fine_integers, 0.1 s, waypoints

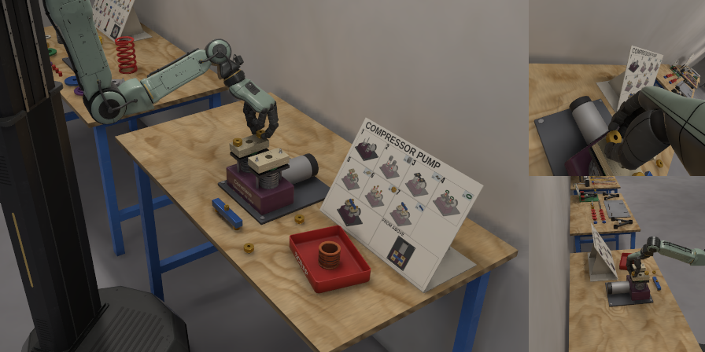R 484 277 191, 0 1 -100, 99 -17 0, 18, tips 21 37 148, 31 74 150, 8 75 149, -13 51 67. Base. Camera 1029 -1315 1103, -27 80 -54, 95 31 -1
48413,27671,19102,-24029,-20189,-112,1846,2074,3698,14807,3081,7441,14956,766,7468,14945,-1345,5134,6748,0,0,0

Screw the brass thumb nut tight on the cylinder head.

48403,27385,19209,-27089,-15879,22,364,2053,5369,14307,2943,6716,14732,729,6683,14651,-1341,5095,6767,-53,-9,-1
